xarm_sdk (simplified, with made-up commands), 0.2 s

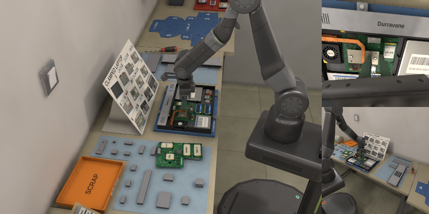R 479 54 845, 0 0 -100, 48 -88 0, 17. Base. Camera -28 1139 1744, 40 -69 -60, -87 -48 -2
arm.set_servo_cartesian([478.8, 54.1, 845.2, -179.9, 0.0, 28.7])
arm.set_gripper_position(133)
base.move(0.0, 0.0, 0.0)

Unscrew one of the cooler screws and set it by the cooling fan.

arm.set_servo_cartesian([478.9, 53.9, 845.6, -179.9, 0.1, 28.6])
arm.set_gripper_position(2)
base.move(-0.1, 0.2, 0.0)
